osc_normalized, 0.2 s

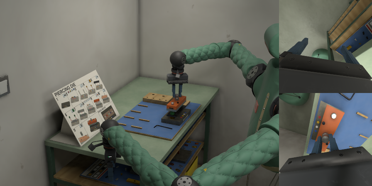R 481 -457 152, 0 0 -100, 99 16 0, 24. L 814 91 -3, 0 0 -100, 0 -100 0, 110. Base. Camera 682 1643 960, 0 -94 -35, -100 0 0

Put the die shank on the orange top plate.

[-0.002, 0.001, -0.004, -0.012, 0.002, -0.644, 0.99, 0.000, 0.000, 0.000, 0.000, 0.000, 0.000, -1.00, 0.000, 0.000, 0.000]
